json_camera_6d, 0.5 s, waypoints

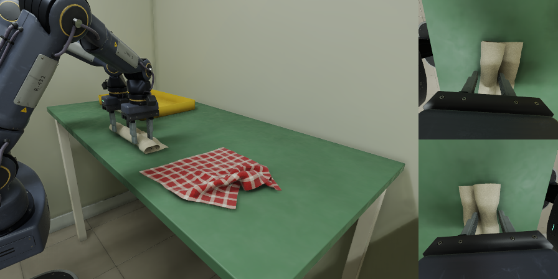R -225 -5 859, -3 93 36, -74 22 -64, 46. L -329 -47 961, -3 93 36, 74 -23 64, 46. Base. Camera 340, 3 -93 -36
{"right": {"position": [-0.225, -0.005, 0.859], "rotation": [0.675, 0.284, -0.681, -0.737, 0.221, -0.638], "gripper": 0.046}, "left": {"position": [-0.329, -0.047, 0.961], "rotation": [-0.674, -0.288, 0.680, 0.738, -0.225, 0.636], "gripper": 0.046}, "base": [0.000, 0.000, 0.000]}

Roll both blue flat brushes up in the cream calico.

{"right": {"position": [-0.167, -0.051, 0.874], "rotation": [0.672, 0.285, -0.683, -0.739, 0.217, -0.637], "gripper": 0.043}, "left": {"position": [-0.293, -0.104, 0.999], "rotation": [-0.675, -0.278, 0.684, 0.738, -0.219, 0.639], "gripper": 0.043}, "base": [0.000, 0.000, 0.000]}
